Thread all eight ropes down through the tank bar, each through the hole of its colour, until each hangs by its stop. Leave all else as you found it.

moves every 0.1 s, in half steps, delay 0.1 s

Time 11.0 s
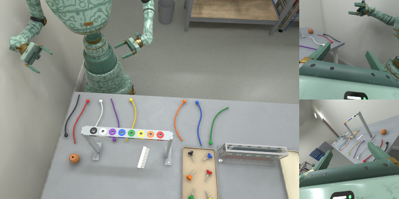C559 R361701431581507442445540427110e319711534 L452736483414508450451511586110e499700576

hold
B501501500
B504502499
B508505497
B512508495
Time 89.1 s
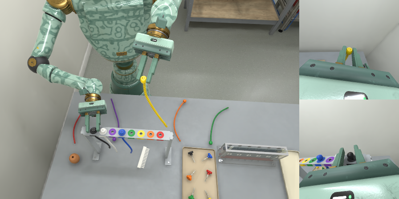C559 R442686327513500401401500487030e370677410 L497611336470537412405500532018e542573448

hold
hold
hold
hold
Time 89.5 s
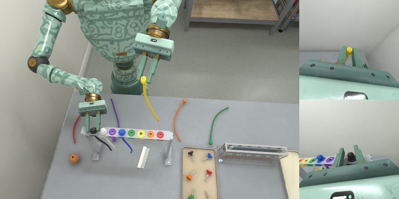C559 R442686327513500401401500487030e370677410 L497611336471537412405500531018e543573448

hold
hold
hold
hold
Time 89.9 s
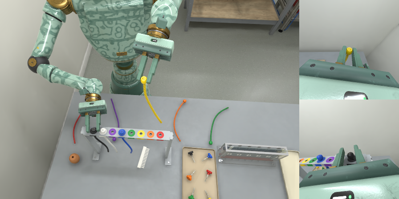C559 R442686327513500401401500487030e370677410 L497612336471537412405500531018e543573448

hold
hold
hold
hold
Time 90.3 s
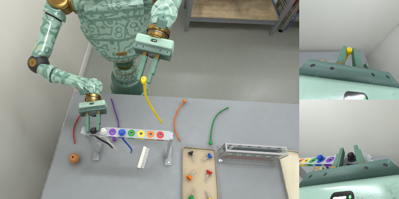C559 R442686327513500401401500487030e370677410 L497612336471537412405500531018e543573448

hold
hold
hold
hold
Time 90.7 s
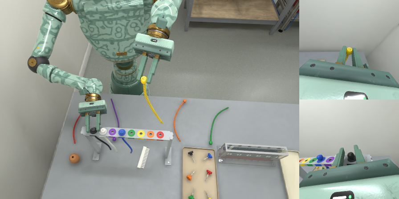C559 R442686327513500401401500487030e370677410 L497612336471537412405500531018e543573448

hold
hold
hold
hold
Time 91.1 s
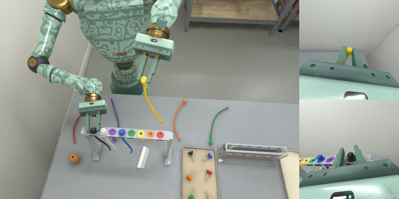C559 R442686327513500401401500487030e370677410 L497612336471537412405500531018e543573448

R499498510 L500492494e494500497
R498494520 L498484484e494504492
R495488537 L497470469e511522472
R501484551500498500500 L495458456499500499500e530546451
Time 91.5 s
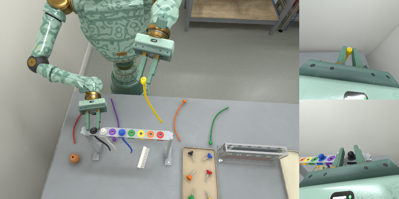C559 R442686330513500401401500487030e369678410 L497609333471537412405500531018e542573447

R526484550503490500500 L496456452e527556443
R557486544504484501500 L499458452e510552446
R583486535504476501500 L501464459e495536459
R597492527506470503500 L499472469e487522471
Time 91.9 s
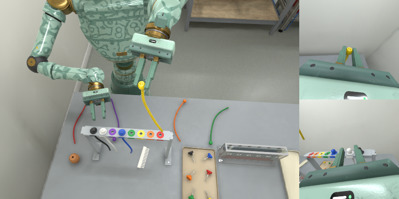C559 R450683340522503402402500478030e368679412 L497600323471538412405500531018e547584436

R606492519507466504500 L497480480500498500500
R612494516507466504500 L498486490500498500500
R613494515507466504500 L499492496
R612496516507466504500e553468468
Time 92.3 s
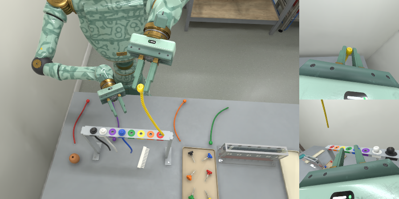C559 R477681344547509412412499453030e380674404 L496597319472538412405500530018e544588431

R601496517506470503500e550466471
R587496514506474503500e545472477
R562498510506480503500
R535498506504488501500
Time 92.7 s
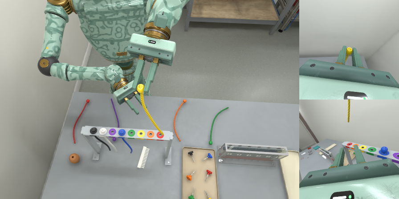C559 R495681347562513423422500437030e390669399 L496597319472538412405500530018e544588431

R514498503
R504498501500498500500
hold
hold
hold
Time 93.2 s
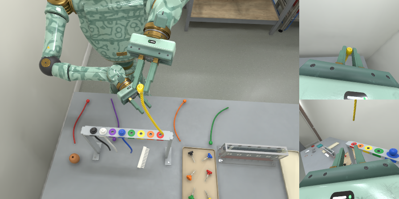C559 R497680347564514424424500436030e391668399 L496597319472538412405500530018e544588431

hold
L497500503
L494502506
L489506509
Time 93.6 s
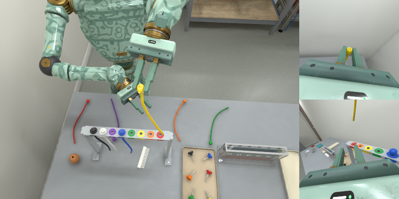C559 R497681347564514424424500436030e391668399 L496597319472538412405500530018e544588431

L485512510
L476516513
L471520516
L464524520e493492504
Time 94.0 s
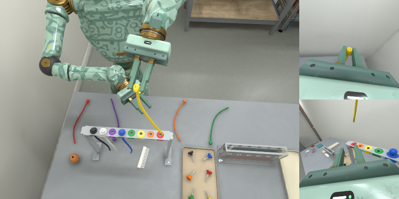C559 R497681347564514424424500436030e391668399 L493599321472538412405500530018e543586432

L459528525e497496500
R500500503 L459530525e496498499
L458528523
L461524521
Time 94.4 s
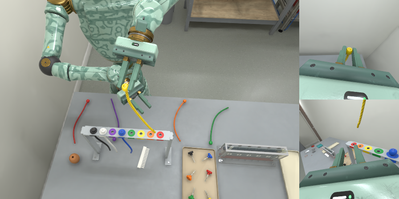C559 R497680347564514424424500436030e391668399 L484605325472538412405500530018e542584433

L468520519
L475518517
L482512513
L487508507
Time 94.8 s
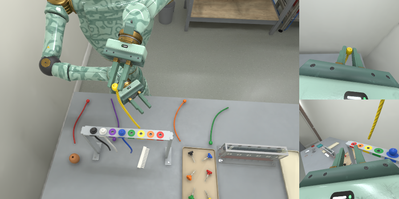C559 R497681347564514424424500436030e391668399 L477610329472538412405500530018e538583433

L490504504
hold
hold
hold
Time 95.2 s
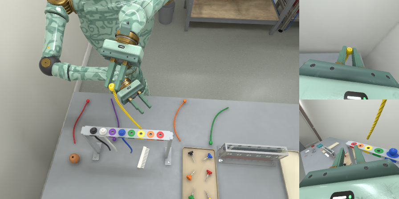C559 R497681347564514424424500436030e391668399 L475612330472538412405500530018e537583433

hold
L499504501
L497510503
L496512504
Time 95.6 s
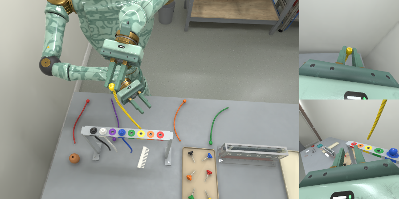C559 R497681347564514424424500436030e391668399 L475612330472538412405500531018e537583433

L496512504
L496512504
L496510504
L496510504
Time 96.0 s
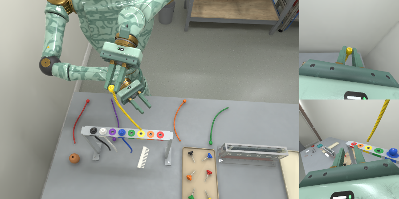C559 R497681347564514424424500436030e391668399 L474615331472538412405500530018e537583432

L496510504
L499506501
L503502497
L503500494
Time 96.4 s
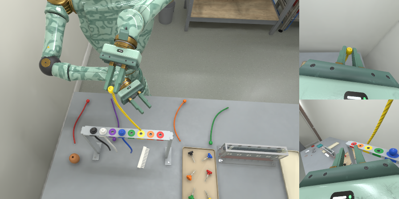C559 R497681347564514424424500436030e391668399 L473617331472538412405500531018e537584432

hold
hold
L500498500
hold
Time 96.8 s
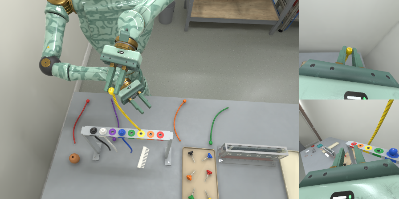C559 R497681347564514424424500436030e391668399 L474617330472538412405500531018e537584431

hold
hold
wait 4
L501504501
L500510500
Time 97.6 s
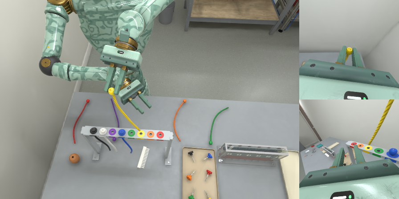C559 R497681347564514424424500436030e391668399 L474617330472538412405500531018e537584431

L501512499
L501512499
L503510497
L503508497
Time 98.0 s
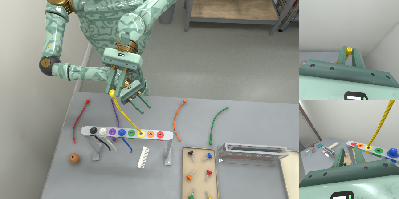C559 R497681347564514424424500436030e391668399 L474620329472538412405500531018e538586430

L501506496
L501506496
L500504497
L501504499
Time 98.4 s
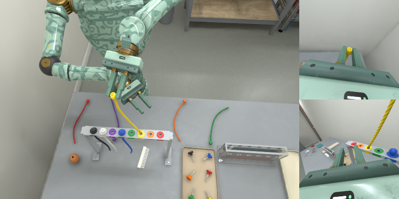C559 R497681347564514424424500436030e391668399 L475621328472538412405500530018e538587429

L501504499
L501504496
L501504496
L501504496
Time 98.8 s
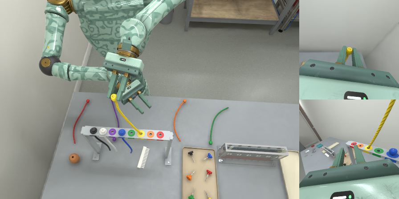C559 R497681347564514424424500436030e391668399 L475622327472538412405500530018e538588428

L503504497
L501504499
L501504501
L501506501
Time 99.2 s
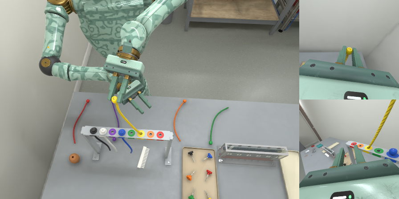C559 R497681347564514424424500436030e391668399 L475624326472538412405500530018e538589428

L504510501
L507510498
L514504497
L523498494
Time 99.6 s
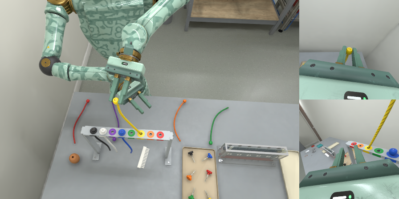C559 R497681347564514424424500436030e391668399 L476626326472538412405500531018e539590427

L532494492e527512501
L538494489e531516499
L544498486e527510504
L544500486
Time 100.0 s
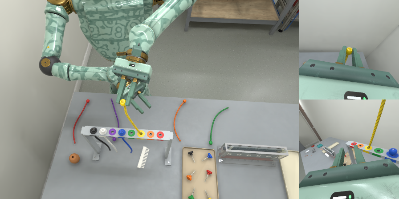C559 R497681347564514424424500436030e391668399 L483625324472538412405500530018e544592427

L542500488
L538502489e526514502
L535504489e525520500
L528504491e521520498
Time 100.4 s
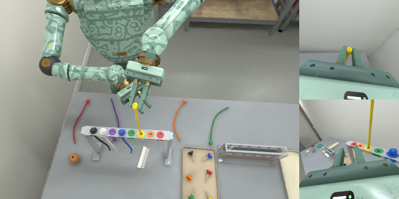C559 R497681347564514424424500436030e391668399 L492626322472538412405500530018e549594428

L514506497
L500510503
L493516504
L490522504
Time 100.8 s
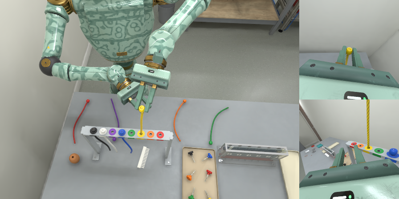C559 R497681347564514424424500436030e391668399 L496627320472538412405500530018e552597428

L492526503
L492526503
L493520504
L493512504
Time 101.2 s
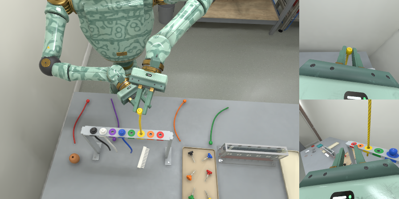C559 R497681347564514424424500436030e391668399 L494633321472538412405500530018e552600426

L497506503
L499504501
hold
hold
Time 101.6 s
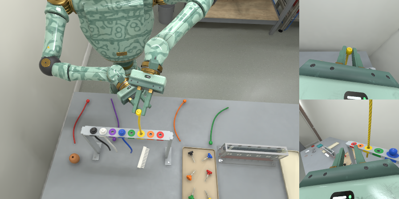C559 R497681347564514424424500436030e391668399 L493635321472538412405500530018e553602425

R487496502504502501500 L499508501
R470494505509504506500 L499520504497500500500
R444490510516506510500 L497540506493500502500
R421488513521510512500 L496560507492500503500
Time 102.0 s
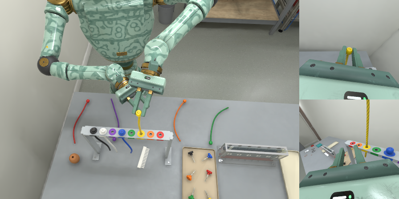C559 R494680348562517424423501437030e389666399 L493637321472537412405501530018e554604425

R408486514524512515500 L496576507490498504500
R408486514526512517500 L497584509490498504500
R408486514526512517500 L496588510490498504500
R407484516526512517500 L496590510490498504500
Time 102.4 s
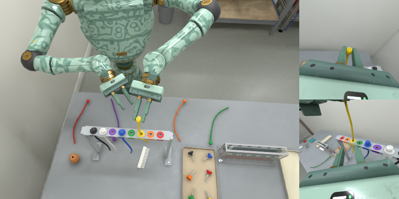C559 R476677351554536424418503443030e375657399 L492653323472531409404500529018e559620421

R408484517527512515500 L496588510489498503500
R408484517527514515500 L496584510489500503500
R407486516526514517500 L496578507492500503500
R406486517526512517500 L499568504494500503500
